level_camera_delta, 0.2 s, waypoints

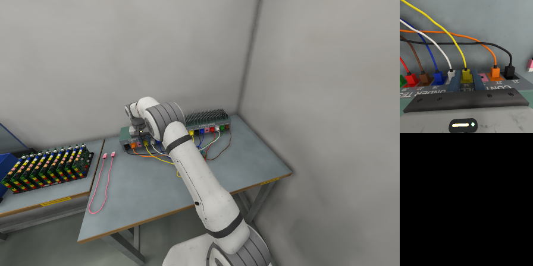R -321 587 620, 0 100 1, -95 0 -30, 27. Base. Camera 644, 0 64 77, 100 0 0

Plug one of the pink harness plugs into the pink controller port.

R479477491 B500500500
